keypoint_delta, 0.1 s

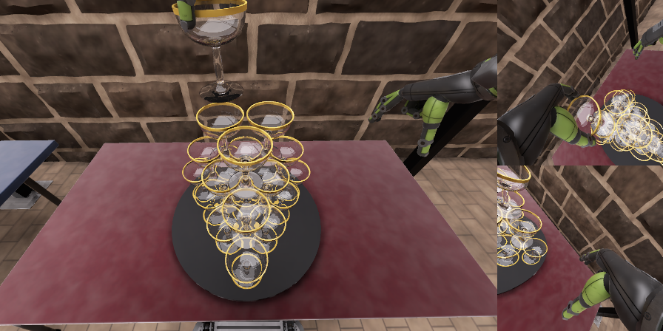R 312 255 322, 0 100 0, -36 0 93, 96, tips 15 -12 123, 24 106 124, 6 106 125, -10 41 66, -21 39 60. L -46 44 302, 0 100 0, -40 0 -91, 82, tips 15 2 125, 24 -94 126, 6 -95 125, -10 -42 56, -22 -42 51. Base. Head 0 48. Camera 546, 0 74 67, 100 0 0

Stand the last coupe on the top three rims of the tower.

R508511500498501499500501500t500500500i500499500r500500500l500500500 L530518487507500513496499486t500487502i499506501m500507499r500500501l500500500 B500500500 E500501
